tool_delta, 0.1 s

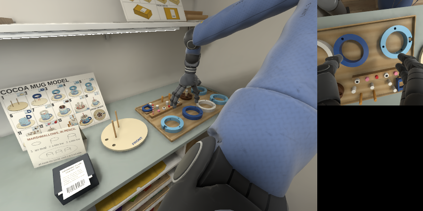R 160 415 704, -6 99 -9, -90 -9 -42, 147, tips 0 -86 177, 15 84 178, -15 84 178. Base. Head -60 32. Camera 528, 0 53 85, 100 0 0

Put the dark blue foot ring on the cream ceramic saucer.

R502455524508503514499t500500500i500500500m500500500 B500500500
